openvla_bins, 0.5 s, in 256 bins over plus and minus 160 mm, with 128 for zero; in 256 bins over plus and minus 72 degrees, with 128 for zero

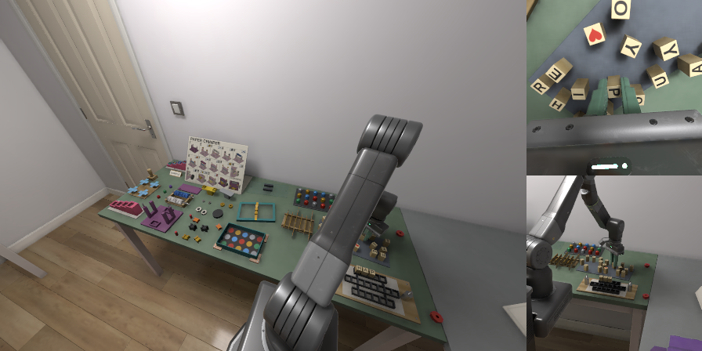R 460 277 804, 0 80 60, -51 -52 68, 17. Base. Camera 751, 0 -80 -60

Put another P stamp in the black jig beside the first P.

125 104 76 128 138 135 0 128 128 128
